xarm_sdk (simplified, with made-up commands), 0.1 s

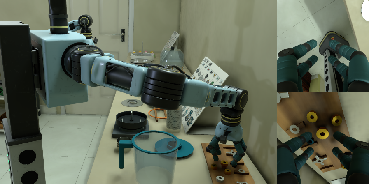R 471 -449 39, 9 5 -100, -50 86 0, 40, tips 19 -28 131, 19 28 131, -19 28 131, -19 -28 131. L 289 391 216, 0 0 -100, 50 -86 0, 21, tips 18 19 131, 19 -19 131, -19 -19 131, -19 19 131. Base. Camera -199 -992 521, 48 82 -31, 87 -50 2
right.set_servo_cartesian([470.9, -449.3, 39.5, 179.9, 5.7, -149.9])
right.set_gripper_position(301)
right.move_thumb(18.5, -28.0, 130.9)
right.move_index(18.6, 27.7, 131.1)
right.move_middle(-18.6, 28.0, 131.2)
right.move_ring(-18.6, -27.9, 131.2)
left.set_servo_cartesian([289.2, 390.6, 215.7, 179.8, 0.0, 30.3])
left.set_gripper_position(163)
left.move_thumb(18.2, 18.8, 131.0)
left.move_index(18.6, -18.8, 130.7)
left.move_middle(-18.6, -18.8, 130.8)
left.move_ring(-18.6, 18.9, 130.9)
base.move(0.0, 0.0, 0.0)

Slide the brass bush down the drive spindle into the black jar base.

right.set_servo_cartesian([470.9, -449.3, 33.0, 180.0, 5.8, -149.9])
right.set_gripper_position(302)
right.move_thumb(18.5, -28.2, 130.9)
right.move_index(18.6, 27.2, 130.8)
right.move_middle(-18.6, 27.4, 130.9)
right.move_ring(-18.6, -27.6, 131.3)
left.set_servo_cartesian([289.0, 390.4, 215.9, 179.8, 0.0, 30.3])
left.set_gripper_position(162)
left.move_index(18.6, -18.7, 130.7)
left.move_middle(-18.6, -18.7, 130.8)
left.move_ring(-18.6, 18.8, 130.9)
base.move(0.1, -0.1, 0.0)
